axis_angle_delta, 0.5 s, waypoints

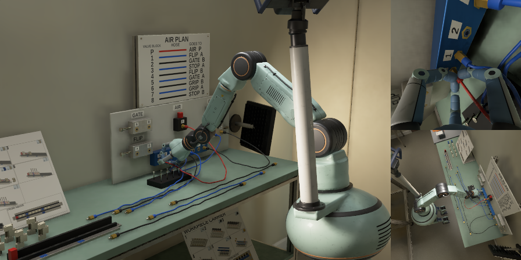R 687 28 62, 80 15 -57, -59 22 -77, 5, tips 0 -6 129, 11 6 134, -12 5 133. Base. Camera -789 1548 659, 63 -74 -21, -76 -65 1

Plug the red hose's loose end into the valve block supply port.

position: 0.3 0.0 0.1; rotation: 0.00 -0.86 0.50 0.6; gripper: 0.0; thumb: 0.0 0.7 -0.5; index: -2.1 -1.2 -1.7; middle: 2.1 -1.0 -1.7
base: 0.0 0.0 0.0
